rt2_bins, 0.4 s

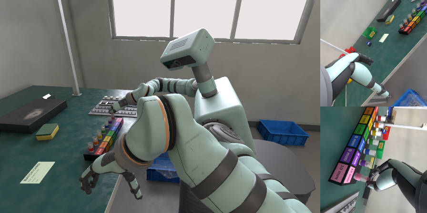R 609 -72 79, 69 -36 -62, 52 85 8, 2, tips 15 28 104, 16 49 105, 5 37 53. L 355 434 194, 0 0 -100, -100 0 0, 81, tips 13 10 103, 18 -89 104, 3 -90 105. Base. Camera 224 648 494, 17 -88 -44, -98 -19 1

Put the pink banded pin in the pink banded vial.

0 128 128 128 128 128 128 233 127 125 128 128 132 128 128 128 130 128 128 128 128 128 128 0 128 128 128 128 128 128 128 128 128 128 128 128
